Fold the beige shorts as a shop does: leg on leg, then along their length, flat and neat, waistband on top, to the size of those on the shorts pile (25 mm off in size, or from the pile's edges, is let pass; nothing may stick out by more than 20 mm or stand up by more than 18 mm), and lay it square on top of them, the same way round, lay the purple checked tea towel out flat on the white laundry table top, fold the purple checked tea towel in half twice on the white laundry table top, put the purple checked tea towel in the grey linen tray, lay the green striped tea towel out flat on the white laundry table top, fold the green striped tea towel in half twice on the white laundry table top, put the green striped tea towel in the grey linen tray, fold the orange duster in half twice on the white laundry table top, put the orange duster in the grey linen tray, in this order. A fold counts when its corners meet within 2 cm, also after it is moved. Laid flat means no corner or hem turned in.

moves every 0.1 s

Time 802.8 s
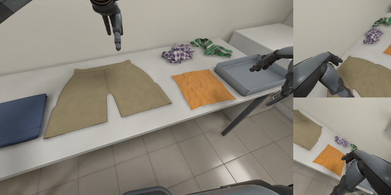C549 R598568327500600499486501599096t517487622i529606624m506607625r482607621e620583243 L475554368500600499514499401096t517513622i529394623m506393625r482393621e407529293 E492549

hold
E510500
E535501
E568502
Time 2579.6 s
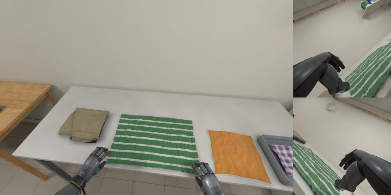C543 R558668300483570570481428567042t517517624i526576625m506576625r485576621e621581249 L448668319531570565469572438042t516482623i526424624m506424625r485424621e412606201 E507543

R482488502493487496500e505476513 L503488516493509505500
R480489503493486496500m500501500r500501500e504478511 L504489517494509505500i500499500
R478489503492486496500e503480508 L505490520494509505500
R477490503492487496500t500499500i500501500e502481509 L505490521493509504500t500501500m500499500r500499500
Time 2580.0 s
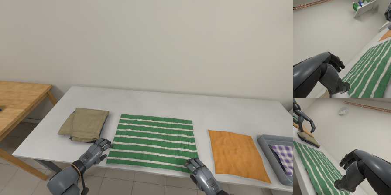C543 R549664300475578557462438569043t517517624i526577625m506577625r485577621e623571253 L450664327533578553454562436043t516483623i526423624m506423625r485423621e398602212 E507543

R476491503493487496500e499485512 L505490521493509504500
R475492503493486496500r500501500 L505491521493509505500i500499500
R475493503492486496500 L506493521493508505500
R474493503492487496500t500499500i500501500m500501500 L506493521493508505500t501501500m500499500
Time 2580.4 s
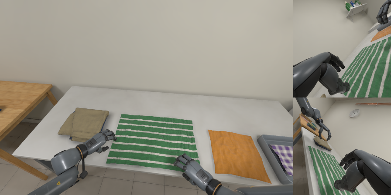C543 R538660301471586542444449566045t516516624i526577625m506577625r485578621e623565258 L453660335533586539442551437045t516484623i526422624m506423625r485422621e385595231 E507543

R473495503492487496500 L506494521493509505500
R474496503493486496500r500501500 L506495521494509505500t500501500r500499500
R475497503493486495500 L506496520494509505500t500501500
R474498502494487495500t500499500i500501500m500501500e488493525 L506497518494509505500t500501500i500499500m500499500
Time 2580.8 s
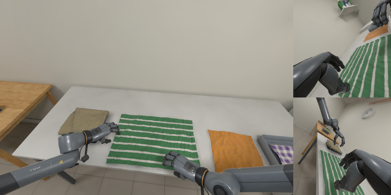C543 R526659302470592526428461557046t516515624i526578625m506578625r485578621e619562266 L456659344531592526430540442046t517484623i526422624m506422625r485422621e379582255 E507543

R474498501496486494500e486497524 L505497518495508506500
R474499501498485493500r500501500e485497524 L505497518497508506500t500501500r500499500
R474499501498486494500 L506498516497509506500
R473499501498486494500 L507498516497509506500t500501500i500499500
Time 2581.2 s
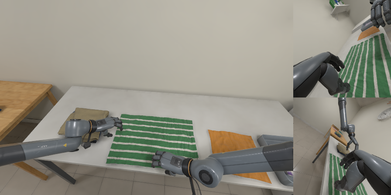C543 R515659302475596515414471542048t516515624i526579625m506579625r485579621e612561277 L458658351525595516419530449048t517485623i526421624m506421625r485421621e381570274 E507543

R473499501499486493500 L506498517497508506500
R473499501499486493500t500499500i500501500m500501500r500501500 L507499517497508506500t500501500m500499500r500499500
R472499501498486493500 L507499517497509506500
R471499500498486494500 L507498516497509506500t500501500i500499500
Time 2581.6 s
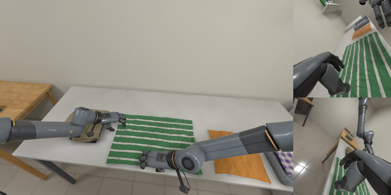C543 R503659302483598508404481522049t516514624i527579625m506580625r484580621e602559289 L460658358517598510411520459049t517486623i527421624m506420625r484420621e388562289 E507543

R471499500499486494500i500501500 L508498516497508506500
R471499500499486494500t501499500m500501500e474508516 L508499515497508506500t500501500m500499500r500499500
R470499500498485493500 L508499515497508507500
R471500500498486493500t500499500i500501500r500501500 L507499515497508506500t500501500i500499500
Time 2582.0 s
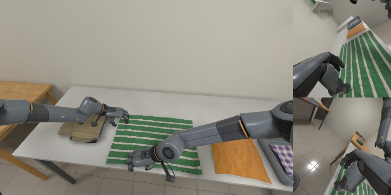C543 R490659302491600503400491501050t517514624i527580625m506580625r484580621e590563296 L463658365509600503405509470050t517487624i527420624m506419625r484420621e398557301 E507543

R473499500499487494500t500499500 L507499514498508505500
R477499500499489495500 L506500512498507505500
R482499499499492497500 L504499509498505504500
R488500499500495498500 L503498506499503503500
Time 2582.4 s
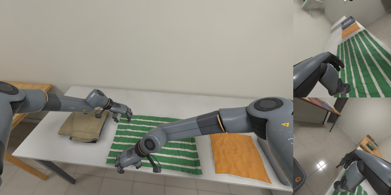C543 R480658302499600500401499484051t517513624i527581625m506581625r484581621e579565300 L465658370502600500402501480051t517487624i527419624m506419625r484419621e407556307 E507543

R495500499500497499500 L502499502
hold
hold
hold
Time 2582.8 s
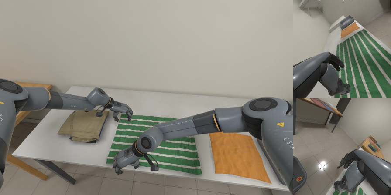C543 R479658302500600500402500481051t517513624i527581625m506581625r484581621e577566301 L465657371500600499402500481051t517487624i527419624m506419625r484419621e408556308 E507543

B501500499
B505500490
R500500500 B513500474
L503501502 B522499455
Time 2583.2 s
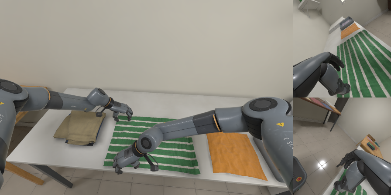C543 R479658303500600500402500481051t517513624i527581625m506581625r484581621e576566303 L466657371501600500402501481051t517487624i527419624m506419625r484419621e407556307 E507543

R503501504 B529498442
B533498436
R503500502500501500500 L503501502 B533498439
L501499499 B528498446
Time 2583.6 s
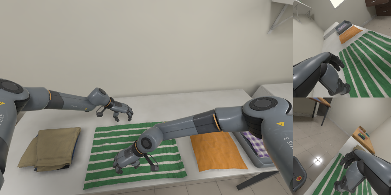C543 R479659301500600500402500482051t517513624i527581625m506581625r484581621e574565300 L466658370500600499402500481051t517487624i527419624m506419625r484419621e406556303 E507543

B522499458
B514499476
R498499497 L497498496
R497500498500499500500 L496499498
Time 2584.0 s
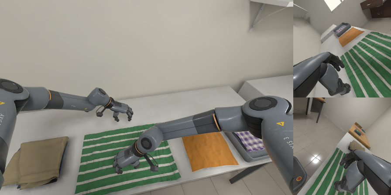C543 R478658302500600500402500482051t517513624i527581625m506581625r484581621e576565301 L465657370500600499402500481051t517487624i527419624m506419625r484419621e408556308 E507543

hold
hold
hold
hold
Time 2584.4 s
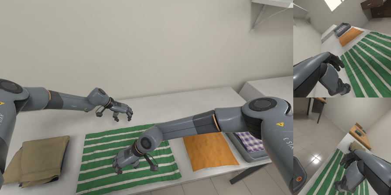C543 R479658302500600500402500481051t517513624i527581625m506581625r484581621e577566301 L466657371500600500402500481051t517487624i527419624m506419625r484419621e408556308 E507543

hold
hold
hold
E504504
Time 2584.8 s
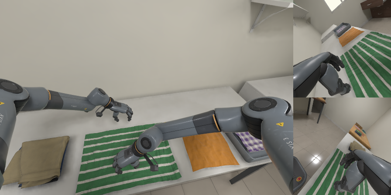C543 R479658302500600500402500481051t517513624i527581625m506581625r484581621e577566301 L466657371500600499402500481051t517487624i527419624m506419625r484419621e408556309 E507543

E520521
E541543
E554557
E548550
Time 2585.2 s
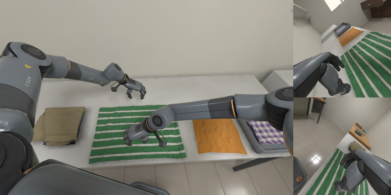C553 R491655306500600500400500498051t517513624i527581625m506581625r484581621e587563289 L490654376500600499400500498051t517487624i527419624m506419625r484419621e422553325 E517553

hold
hold
hold
hold
hold
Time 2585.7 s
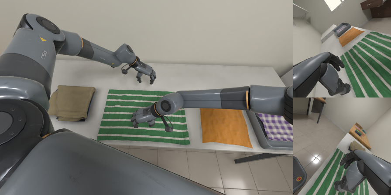C557 R496654308500600500400500505051t517513624i527581625m506581625r484581621e591561284 L500653378500600499400500505051t517487624i527419624m506419625r484419621e429552331 E521557

hold
hold
R500502500 L500502500
R500508500e500508500 L500508500e500508500
R500516500e500516500 L500515500e500516500
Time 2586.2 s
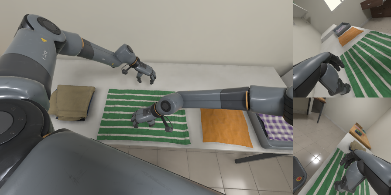C557 R496654308500600500400500505051t517513624i527581625m506581625r484581621e591561284 L500653378500600499400500505051t517487624i527419624m506419625r484419621e430551331 E521557

R500522500e500521500 L500522500e500521500
R500526500e499524500 L500526500e501525500
R500523500e500523500 L500524500e501523500
R500520500e500521500 L500520500e500521500
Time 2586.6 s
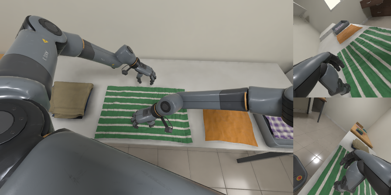C557 R496655308500600500400500505051t517513624i527581625m506581625r484581621e591561284 L500654378500600499400500505051t517487624i527419624m506419625r484419621e430552331 E521557

R500520500e500520500 L500519499e500520500
R500519500e500519500 L500519500e500519500
R500518500e501518500 L500518500e500519500
R500514500e502515500 L500514500e498516500
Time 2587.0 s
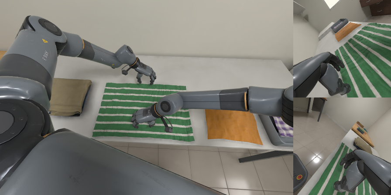C557 R496655308500600500400500505051t517513624i527581625m506581625r484581621e591562284 L500654378500600499400500505051t517487624i527419624m506419625r484419621e430552331 E521557

R500506500 L500506500
hold
hold
hold
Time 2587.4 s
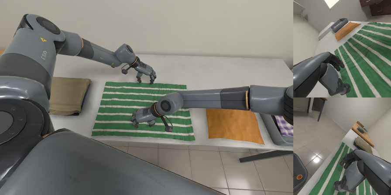C557 R496654308500600500400500505051t517513624i527581625m506581625r484581621e591562284 L500653378500600499400500505051t517487624i527419624m506419625r484419621e429552331 E521557

hold
R501503500 L501503500
R501506500 L501506500
R501509499 L500509500
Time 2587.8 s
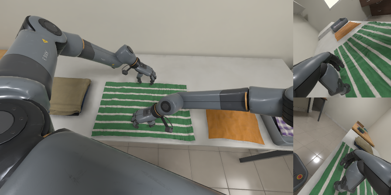C557 R496656308500600500400500505051t517513624i527581625m506581625r484581621e591563284 L500655378500600499400500505051t517487624i527419624m506419625r484419621e430553331 E521557

R501511499 L500511499
R501512499 L500512499
R502511500 L501512500
R502511500 L501512500500500499500
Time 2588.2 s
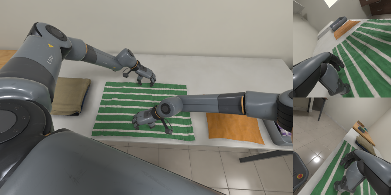C557 R497661308500600500400500505051t517513624i527581625m506581625r484581621e591566283 L501660378500600499400500505051t517487624i527419624m506419625r484419621e431557331 E521557

R501512500 L501512499
R501510500 L500511500
R501509499 L500510500501501500500
R501507500 L500507500
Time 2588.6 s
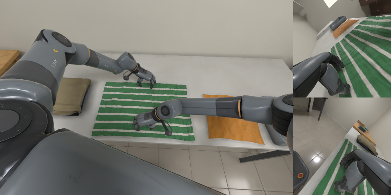C557 R498666308500600500400500505051t517513624i527581625m506581625r484581621e590570282 L501665378501600500400501506051t517487624i527419624m506419625r484419621e432561331 E521557

R501504500 L500504499
R500502500 L500502500
hold
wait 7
R500501500 L501501500
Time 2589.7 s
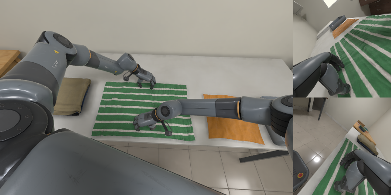C557 R498666308500600500400500505051t517513624i527581625m506581625r484581621e590571282 L501666378501600500400501506051t517487624i527419624m506419625r484419621e433562331 E521557

R499503500 L501502499
R499503499 L501503499
R499503500
L500501500
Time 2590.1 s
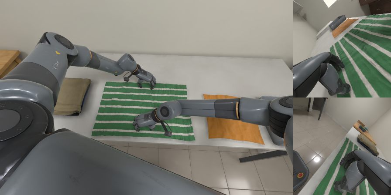C557 R497668308500600500400500505051t517513624i527581625m506581625r484581621e589572281 L501667378501600500400501506051t517487624i527419624m506419625r484419621e433563331 E521557

hold
hold
L500500499
hold
R500502500 L500501500
